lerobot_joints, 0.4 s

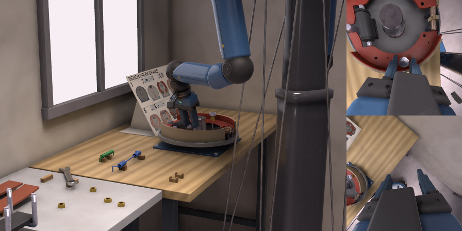R joints 31 -2 130 13 -106 -25, 427 -370 1093, 42 0 -91, 0 -100 0, 69. L joints 12 -24 112 21 -84 -81, 311 183 894, 15 -34 -93, -92 -39 -1, 34. Torso joints 830. Base. Camera -1552 1109 1412, 89 -40 -23, -42 -91 0
{"right_j1.pos": 31.4, "right_j2.pos": -2.4, "right_j3.pos": 130.2, "right_j4.pos": 13.2, "right_j5.pos": -105.5, "right_j6.pos": -25.3, "right_grip.pos": 74, "left_j1.pos": 12.4, "left_j2.pos": -24.1, "left_j3.pos": 112.4, "left_j4.pos": 21.5, "left_j5.pos": -84.1, "left_j6.pos": -81.0, "left_grip.pos": 37, "t1.pos": 830.0, "forward.pos": 0.0, "left.pos": 0.0, "turn_left.pos": 0.0}

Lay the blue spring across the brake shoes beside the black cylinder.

{"right_j1.pos": 31.2, "right_j2.pos": -2.4, "right_j3.pos": 130.1, "right_j4.pos": 13.1, "right_j5.pos": -105.5, "right_j6.pos": -25.2, "right_grip.pos": 74, "left_j1.pos": 18.8, "left_j2.pos": -20.2, "left_j3.pos": 117.4, "left_j4.pos": 19.0, "left_j5.pos": -94.3, "left_j6.pos": -80.6, "left_grip.pos": 37, "t1.pos": 830.0, "forward.pos": 0.0, "left.pos": -0.1, "turn_left.pos": 0.0}
